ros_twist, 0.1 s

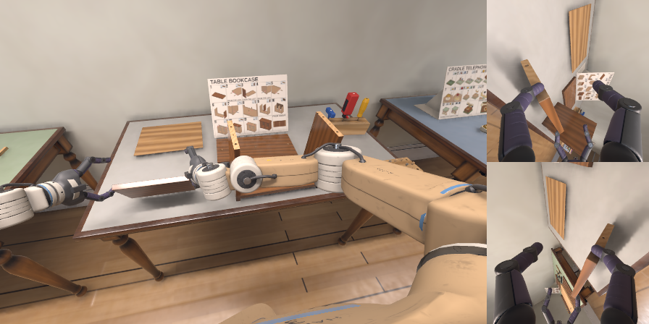R 576 -55 186, 85 14 -51, -52 9 -85, 79, tips 0 -49 146, 0 47 147. L 636 188 187, 67 -53 -51, 51 -16 84, 79, tips 0 48 146, 0 -47 147. Base. Head -24 44. Camera 95 -32 640, 65 -29 -70, -41 -91 0

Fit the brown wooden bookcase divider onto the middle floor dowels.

right_twist: {linear: {x: 0.000, y: 0.000, z: 0.000}, angular: {x: 0.00, y: 0.00, z: 0.00}}
right_gripper: {position: 0.065}
right_thumb: {thumb_x: 0.000, thumb_y: 0.000, thumb_z: 0.000}
right_index: {index_x: 0.000, index_y: 0.000, index_z: 0.000}
left_twist: {linear: {x: 0.000, y: 0.000, z: 0.000}, angular: {x: 0.00, y: 0.00, z: 0.00}}
left_gripper: {position: 0.064}
left_thumb: {thumb_x: 0.000, thumb_y: 0.000, thumb_z: 0.000}
left_index: {index_x: 0.000, index_y: 0.000, index_z: 0.000}
cmd_vel: {linear: {x: 0.000, y: 0.000}, angular: {z: 0.00}}
head: {pan: 0.00, tilt: 0.00}
